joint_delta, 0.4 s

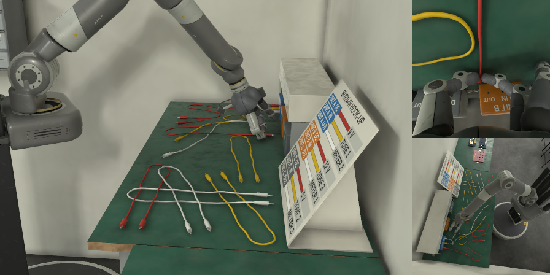R joints 22 43 18 97 -64 27 -20, 743 -139 10, 41 -21 -89, 60 79 9, 3, tips 0 -16 159, 30 116 164, 0 11 161, -30 111 168. Torso joints 677. Base. Camera -121 -1391 560, 43 83 -35, 89 -46 0

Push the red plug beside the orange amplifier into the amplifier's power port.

R501473506520507510494497t500515490i500486509m500477485r500486508 B500500500
